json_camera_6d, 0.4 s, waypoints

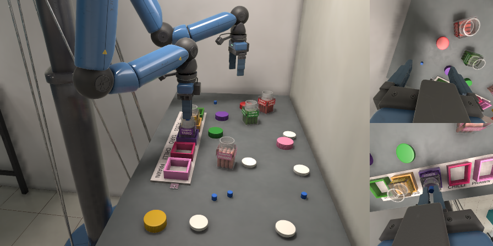R 9 -31 1005, 2 89 45, -16 45 -88, 14. L 226 -236 1267, 2 89 45, 18 44 -88, 94. Base. Camera 541, -2 -89 -45
{"right": {"position": [0.009, -0.031, 1.005], "rotation": [0.986, 0.052, -0.156, -0.162, 0.451, -0.878], "gripper": 0.014}, "left": {"position": [0.226, -0.236, 1.267], "rotation": [0.983, -0.104, 0.153, 0.183, 0.441, -0.878], "gripper": 0.094}, "base": [0.000, 0.000, 0.000]}

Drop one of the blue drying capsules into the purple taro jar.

{"right": {"position": [0.009, -0.029, 1.006], "rotation": [0.986, 0.056, -0.159, -0.167, 0.448, -0.878], "gripper": 0.029}, "left": {"position": [0.225, -0.237, 1.267], "rotation": [0.983, -0.104, 0.153, 0.183, 0.441, -0.878], "gripper": 0.094}, "base": [-0.001, 0.000, 0.000]}
